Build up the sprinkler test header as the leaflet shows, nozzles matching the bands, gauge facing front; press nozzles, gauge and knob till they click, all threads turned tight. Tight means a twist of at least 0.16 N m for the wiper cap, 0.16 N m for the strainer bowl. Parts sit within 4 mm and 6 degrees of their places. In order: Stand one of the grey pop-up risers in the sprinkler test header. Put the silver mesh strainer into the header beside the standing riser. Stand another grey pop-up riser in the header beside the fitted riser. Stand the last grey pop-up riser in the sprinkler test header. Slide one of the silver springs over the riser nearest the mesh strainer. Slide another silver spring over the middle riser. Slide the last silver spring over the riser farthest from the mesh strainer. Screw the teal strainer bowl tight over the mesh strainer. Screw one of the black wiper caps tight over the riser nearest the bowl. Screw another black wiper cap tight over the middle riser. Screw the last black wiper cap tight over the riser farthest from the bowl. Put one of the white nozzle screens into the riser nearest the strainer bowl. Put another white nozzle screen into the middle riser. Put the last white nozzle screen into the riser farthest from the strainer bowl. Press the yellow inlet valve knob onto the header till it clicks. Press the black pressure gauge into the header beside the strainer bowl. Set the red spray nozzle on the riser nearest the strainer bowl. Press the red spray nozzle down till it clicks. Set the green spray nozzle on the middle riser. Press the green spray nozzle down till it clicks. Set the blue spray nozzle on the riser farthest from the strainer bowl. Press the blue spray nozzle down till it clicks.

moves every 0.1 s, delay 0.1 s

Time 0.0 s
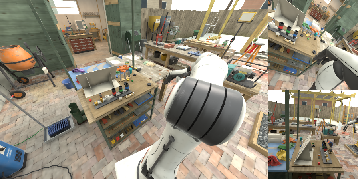C539 R576610387500600499462501592136t521485675i530648677m506649678r482650673l460647646e531533276 E478540

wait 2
Ri501500500m501500500r500485502l500497502
Ri503500500m502500500r501441491l502469509
Ri503500500m503500500r502417458l509424494
Rr503431425l510415454
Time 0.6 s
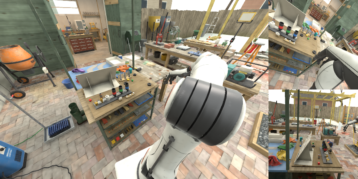C539 R576610387500600499462501592136t521485675i532648677m507649678r483606670l462625654e531533276 E478540

Rr502470435l506447436
Rr501495467l501486451
Rr501500492l500500482
Rr501500497l501500496
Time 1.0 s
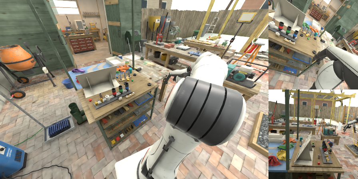C539 R576610387500600499462501592136t521484675i533648677m509649678r485557596l469554590e531533276 E478540

Rl501500497 B501498501
B504492503
R500500500l501501498 B508484505
Rl501501498 B512476508
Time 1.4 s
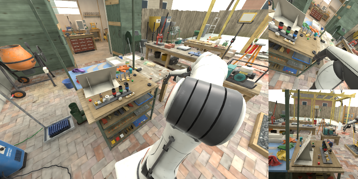C539 R576610387500600500462500592136t521484675i533648677m509649678r486557594l470554587e531533276 E478540

B515469511
Rl500501499 B519463513
B522457515
B525451517
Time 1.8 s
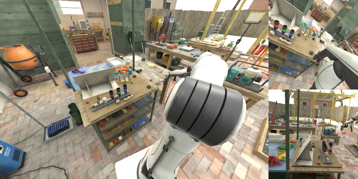C539 R576610387500600500462500592136t521484675i533648677m509649678r486557594l470555585e530533275 E478540

B527447519
B529443520
B531440521
B531439521
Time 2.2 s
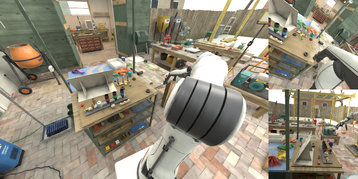C539 R575610387500600499462500592136t521484675i533648677m509649678r486557594l470556585e528533274 E478540

Ri501500500 B533438522
B533437523
B531439522
B529443520
